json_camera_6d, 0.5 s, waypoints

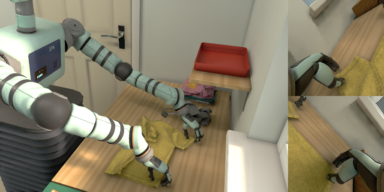R 52 300 862, -3 85 52, 93 21 -30, 29, tips 12 19 104, 18 60 105, 3 60 105. L 210 187 1057, 7 89 44, -77 -24 60, 29, tips 12 -18 104, 18 -61 105, 4 -60 105. Base. Camera 723, 2 -85 -52
{"right": {"position": [0.052, 0.300, 0.862], "rotation": [0.366, -0.476, 0.800, 0.930, 0.212, -0.299], "gripper": 0.029, "thumb": [0.012, 0.019, 0.104], "index": [0.018, 0.060, 0.105], "middle": [0.003, 0.060, 0.105]}, "left": {"position": [0.210, 0.187, 1.057], "rotation": [-0.638, 0.384, -0.667, -0.766, -0.235, 0.598], "gripper": 0.029, "thumb": [0.012, -0.018, 0.104], "index": [0.018, -0.061, 0.105], "middle": [0.004, -0.060, 0.105]}, "base": [0.000, 0.000, 0.000]}

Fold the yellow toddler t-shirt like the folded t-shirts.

{"right": {"position": [0.051, 0.308, 0.867], "rotation": [0.366, -0.476, 0.800, 0.930, 0.210, -0.300], "gripper": 0.028, "thumb": [0.013, 0.020, 0.104], "index": [0.018, 0.058, 0.105], "middle": [0.003, 0.058, 0.105]}, "left": {"position": [0.209, 0.194, 1.062], "rotation": [-0.638, 0.385, -0.667, -0.767, -0.235, 0.598], "gripper": 0.028, "thumb": [0.013, -0.020, 0.105], "index": [0.018, -0.059, 0.105], "middle": [0.004, -0.058, 0.105]}, "base": [0.000, 0.000, 0.000]}
